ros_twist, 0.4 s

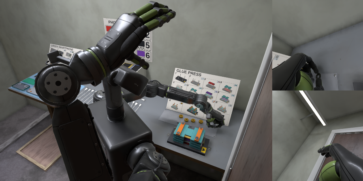R 57 -201 770, 91 15 -39, 39 4 92, 96, tips 15 -12 123, 21 106 124, 4 106 125, -13 107 122, -28 104 102. L 635 -2 42, 0 0 -100, -87 49 0, 5, tips 18 -32 107, 18 -60 109, 7 -43 69, -10 -41 61, -21 -40 55. Base. Camera -173 -555 920, 38 74 -55, 87 -49 -4

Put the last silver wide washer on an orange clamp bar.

right_twist: {linear: {x: -0.001, y: 0.001, z: 0.000}, angular: {x: 0.00, y: 0.00, z: 0.00}}
right_gripper: {position: 0.096}
right_thumb: {thumb_x: 0.000, thumb_y: 0.000, thumb_z: 0.000}
right_index: {index_x: 0.000, index_y: 0.000, index_z: 0.000}
right_middle: {middle_x: 0.000, middle_y: 0.000, middle_z: 0.000}
right_ring: {ring_x: 0.000, ring_y: 0.000, ring_z: 0.000}
right_little: {little_x: 0.000, little_y: 0.000, little_z: 0.000}
left_twist: {linear: {x: -0.144, y: 0.000, z: 0.191}, angular: {x: 0.00, y: -0.01, z: 0.00}}
left_gripper: {position: 0.001}
left_thumb: {thumb_x: 0.000, thumb_y: 0.000, thumb_z: 0.000}
left_index: {index_x: 0.000, index_y: 0.000, index_z: 0.000}
left_middle: {middle_x: 0.000, middle_y: 0.000, middle_z: 0.000}
left_ring: {ring_x: 0.000, ring_y: 0.000, ring_z: 0.000}
left_little: {little_x: 0.000, little_y: 0.000, little_z: 0.000}
cmd_vel: {linear: {x: 0.000, y: 0.000}, angular: {z: 0.000}}
